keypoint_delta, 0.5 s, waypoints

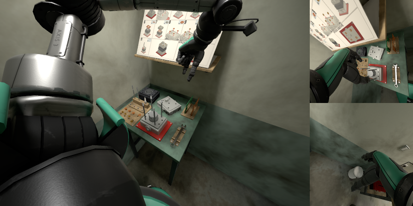R 561 149 -145, 0 100 0, 70 0 71, 96, tips 15 -12 123, 21 106 124, 4 106 125, -13 107 122, -28 104 102. L 122 197 396, -23 97 -12, 3 -11 -99, 41, tips 15 -5 125, 15 -77 126, 6 -43 74, -10 -40 66, -21 -39 60. Base. Head 45 39. Camera 553, -3 66 75, 100 4 0

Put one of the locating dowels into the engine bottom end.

R500500500 L425529546498510575522494521t500479500i500513500m500500500r500500500l500500500 B500500500 E500500
